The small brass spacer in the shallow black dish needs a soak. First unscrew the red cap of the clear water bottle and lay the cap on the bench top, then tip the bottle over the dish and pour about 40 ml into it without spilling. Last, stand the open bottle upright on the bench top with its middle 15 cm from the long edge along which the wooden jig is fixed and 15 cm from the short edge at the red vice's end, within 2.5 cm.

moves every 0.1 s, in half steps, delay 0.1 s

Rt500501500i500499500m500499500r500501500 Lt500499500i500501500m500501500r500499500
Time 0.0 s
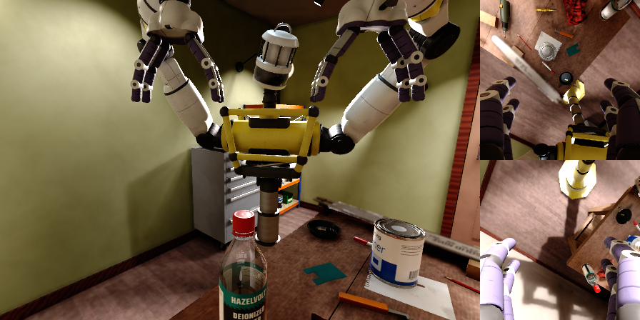C511 R456488429500600500599500489202t529383735i529616735m471616735r471384735e406430533 L581488409500600500401500511202t529617735i529383735m471383735r471617735e672433478

R500508494497498497500t500512500i500488500m500488500r500512500 L495502496500504500500t500488500i500512500m500512500r500488500
R503518486492494493500 L488506491499512502500e499514480
R502532477485488488500t500510499i500489499m500489499r500511499 L477510482497522501500t500490500i500511500m500511500r500489500e495520470
R505544465479484481500t500506499i500490499m500490499r500510499 L469514475496530500500t500494500i500511500m500511500r500489500e486518469
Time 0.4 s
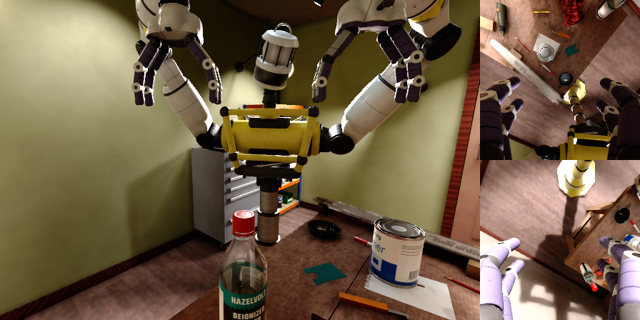C511 R457492426504600495600495493182t529396735i529604735m471604735r471396735e402432534 L579489407499600499402499520183t529605735i529396735m471396735r471604735e671436475

R507558455473480475500t500505500i500489500m500489500r500511500 L459516469495538502500t500495500i500511500m500511500r500489500e477514465
R506568446464476471500t500506500i500488500m500488500r500512500 L451520461495546502500t500494500i500511500m500511500r500489500e472516461
R508576441459474469500t500508500i500488500m500488500r500512500 L446524457493550502500t500493500i500511500m500511500r500489500e469520460
R510578442456474470500t500508500i500488500m500488500r500512500 L443526454491550501500t500492500i500511500m500511500r500489500e466522461
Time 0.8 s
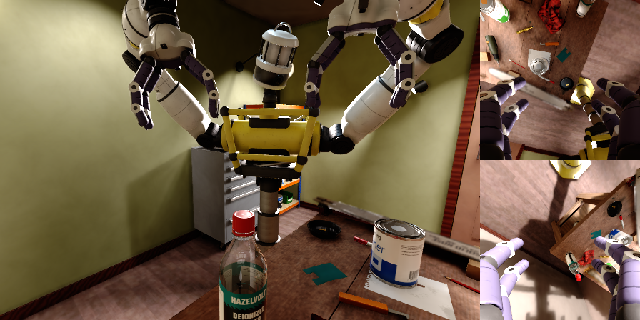C511 R460506414524594475597479515160t529404734i529589734m471589734r471411734e382444537 L568493399497600496415500553161t529596735i529410735m471409735r471591735e665439466

R507578443455476472500t500508500i500488500m500488500r500512500 L443524454491550501500t500492500i500511500m500511500r500489500e465522463
R510576442453478471500t500508500i500488500m500488500r500512500 L445522455490550503500t500492500i500511500m500511500r500489500e465522463
R510578442451480472500t500509500i500488500m500488500r500512500 L444522452490550503500t500491500i500511500m500511500r500489500e466522465
R511584440448480473500t500510500i500488500m500488500r500512500 L441522449489550502500t500491500i500511500m500511500r500488500e462522466
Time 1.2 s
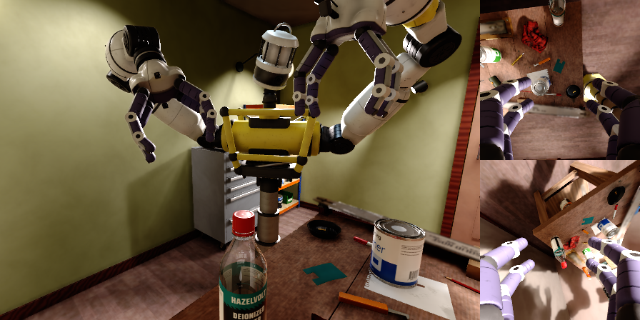C511 R464522400546576454587471540134t529415734i529574734m471574734r471426734e362464538 L556498389495600492442503581137t529586735i529423735m471423735r471577735e656444457

R511580440447482475500t500510500i500495500m500495500r500505500 L438524450489550500500t500491500i500511500m500511500r500488500e457522466
R510582442449484478500t500510500i500495500m500495500r500505500e438620495 L440522451487550499500t500491500i500512500m500512500r500488500
R509572450454488480500t500510500e455600493 L447518455489544500500t500490500i500512500m500512500r500488500
R506552464463494484500t500501500i500499500m500499500r500501500e471578493 L462514466489530500500t500490500i500512500m500512500r500488500
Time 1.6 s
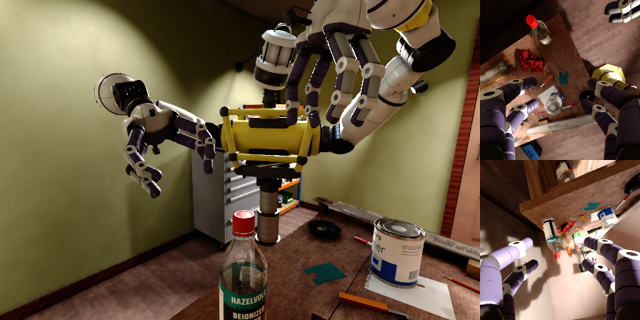C511 R467538386562549439577477560114t529428734i529567734m471567734r471433734e350487536 L543503378492599489476509597111t529574735i529437735m471437735r471562735e645449450

R505542470470496488500t500505500i500489499m500489499r500511499e476576491 L469510475491524501500t500490500i500512500m500512500r500488500
R505538472474496490500t500505500i500499500m500499500r500501500e480582486 L470506478491522501500t500489500i500512500m500512500r500488500
R505540472476496491500t500508500i500491500m500491500r500509500e484590481 L470510478494522500500t500488500i500512500m500512500r500488500
R503534475478498491500t500502500i500505501m500505501r500495501e484592487 L476510480494518500500t500488500i500511500m500511500r500489500
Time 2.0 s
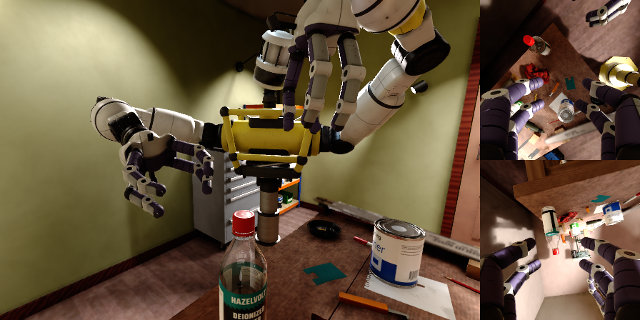C511 R469545381567534434573484566104t529433734i529562734m471562734r471438734e347499534 L537504373491599486492513599086t529562735i529450735m471450735r471550735e641451448

R504528480481500493500e487588489 L481506484494514500500t500488500i500506500m500506500r500494500
R503524482483500493500t500499500e492588488 L482504486496514500500t500487500i500504500m500504500r500497500
R504526480483500493500e493596491 L478506485496514500500t500498499i500503499m500503499r500497499
R504528480483498493500e498602489 L479508483496514499500t500493498i500513497m500513497r500487497
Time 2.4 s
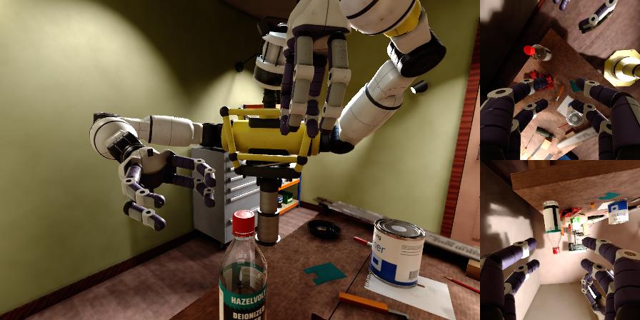C511 R470551375569522431572491569106t529434734i529566735m471566735r471434735e345521530 L532506369490598484506516598061t529546735i529459735m471459735r471541735e636454445

R505526483483498493500 L480506486496516499500t500498499i500502499m500502499r500498499
R507526477481500493500 L479504483494518500500t500490499i500509498m500509498r500492498
R515532467481500493500e518626481 L472508478494520500500t500498501i500494502m500494502r500507502
R521536463481500493500e528626477 L465512474494524498500t500499501e471522482
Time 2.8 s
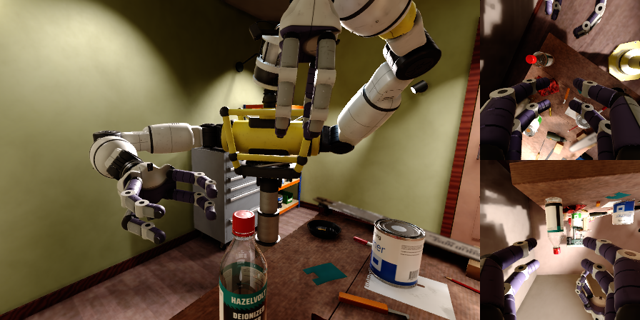C511 R471555371570513430571496571106t529434734i529566735m471566735r471434735e345537528 L528507366489598483517519597048t529540733i529466733m471466733r471534733e632456444

R526534461486500492500 L463512473493526497500e469524481
R530530462491502494500 L465512475493526497500i500497500m500497500
R532520467495502496500 L469508479492522499500
R527512476 L477506482494516500500
